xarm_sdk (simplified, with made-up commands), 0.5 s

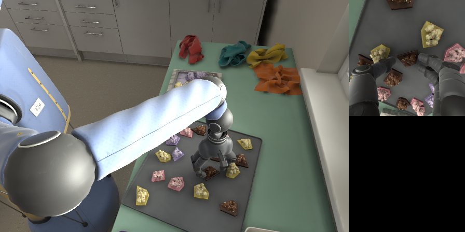R 787 -293 44, 1 1 -100, -100 -8 -1, 55, tips 0 -39 177, 15 38 178, -15 38 178. Base. Camera 634 -766 835, 3 69 -73, 100 -8 -3
arm.set_servo_cartesian([787.0, -292.8, 43.7, -179.7, 0.3, -85.7])
arm.set_gripper_position(305)
arm.move_thumb(0.0, -39.3, 176.5)
arm.move_index(15.2, 37.5, 178.0)
arm.move_middle(-15.2, 38.1, 178.1)
base.move(0.0, 0.0, 0.0)

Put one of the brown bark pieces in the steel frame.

arm.set_servo_cartesian([787.3, -293.0, 38.6, -179.6, 0.4, -85.6])
arm.set_gripper_position(151)
arm.move_thumb(0.0, -30.5, 176.1)
arm.move_index(15.2, 29.9, 177.6)
arm.move_middle(-15.2, 30.2, 177.6)
